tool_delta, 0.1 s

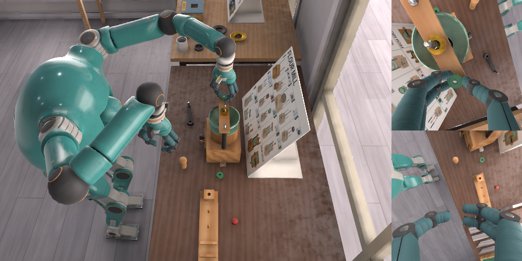R -142 875 627, 0 100 0, 95 0 -33, 19, tips 0 -19 129, 12 17 131, -12 17 130. L 75 979 942, 0 100 -1, -86 0 51, 18, tips 0 17 145, 12 -16 146, -12 -19 146. Base. Camera 1221, -3 79 62, 100 3 0

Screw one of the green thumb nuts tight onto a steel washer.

R500500500t500500500i500500500m500500500 L499500499500500500504t500502500i500497500m500498500 B500500500
